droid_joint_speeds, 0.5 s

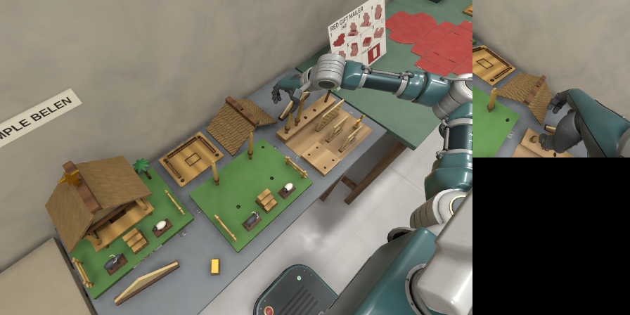R joints 87 74 -87 107 67 -60 39, 562 -317 234, 1 1 -100, 100 0 1, 49, tips 15 15 125, 24 79 126, 6 79 125, -10 40 66, -21 39 60. Torso joints 736. Base. Camera 213 198 897, 39 -33 -86, -67 -74 -2

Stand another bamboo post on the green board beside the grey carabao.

[-0.09, 0.20, 0.04, -0.34, 0.32, 0.20, -0.61, 0.49, 0.000, 0.000, 0.000, 0.000, 0.000, 0.000, 0.000, 0.000, 0.000, 0.000, 0.000, 0.000, 0.000, 0.000, 0.000, 0.003, 0.000, 0.000, 0.000]
